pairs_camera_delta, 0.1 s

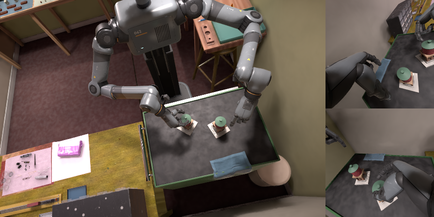R 113 47 1062, 74 -12 67, 28 95 -15, 23, tips 16 19 124, 26 73 125, 6 44 75, -13 41 66. L 351 36 946, 12 36 93, 39 -88 29, 57, tips 17 4 124, 28 -96 125, 6 -44 75, -13 -41 66. Base. Camera 1167, -17 -38 -91

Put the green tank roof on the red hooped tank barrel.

R: position x=-24 y=+10 z=-26 grip=-1 thumb thumb_x=+0 thumb_y=+0 thumb_z=+0 index index_x=+0 index_y=+0 index_z=+0 middle middle_x=+0 middle_y=+0 middle_z=+0 ring ring_x=+0 ring_y=+0 ring_z=+0 | L: position x=+0 y=+0 z=+0 grip=-1 thumb thumb_x=+0 thumb_y=+0 thumb_z=+0 index index_x=+0 index_y=+0 index_z=+0 middle middle_x=+0 middle_y=+0 middle_z=+0 ring ring_x=+0 ring_y=+0 ring_z=+0 | base forward=+0 left=+0 turn_left=+0.0
